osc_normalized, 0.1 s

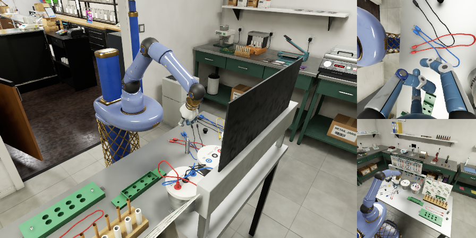R 471 21 176, -42 21 -89, 80 -38 -46, 26, tips 0 28 102, 15 9 147, -15 8 147. Base. Camera 1102 -751 794, -56 65 -51, 75 67 2

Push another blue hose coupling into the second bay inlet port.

[0.000, 0.000, 0.000, 0.000, 0.000, 0.000, 0.63, 0.000, 0.000, 0.000, 0.000, 0.000, 0.000, 0.000, 0.000, 0.000, -0.001, 0.115, 0.000]
